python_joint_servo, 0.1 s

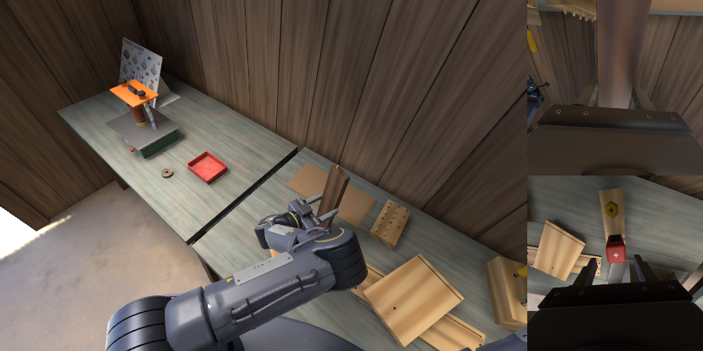R joints 43 35 -16 59 -2 70 -44, 377 -663 263, 0 0 -100, -17 -98 0, 67. L joints -54 104 -53 100 3 -95 -139, 540 -96 164, 65 -76 1, 76 65 0, 60. Torso joints 590. Base. Head 12 49. Camera 49 12 840, 64 14 -76, 21 -98 0
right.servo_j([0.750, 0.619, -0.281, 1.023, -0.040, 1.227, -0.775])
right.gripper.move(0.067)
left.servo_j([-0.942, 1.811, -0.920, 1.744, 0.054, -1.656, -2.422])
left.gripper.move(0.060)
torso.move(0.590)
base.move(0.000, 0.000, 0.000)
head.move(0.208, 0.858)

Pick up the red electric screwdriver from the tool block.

right.servo_j([0.753, 0.625, -0.280, 1.036, -0.042, 1.203, -0.781])
left.servo_j([-0.941, 1.815, -0.919, 1.742, 0.052, -1.652, -2.424])
left.gripper.move(0.050)
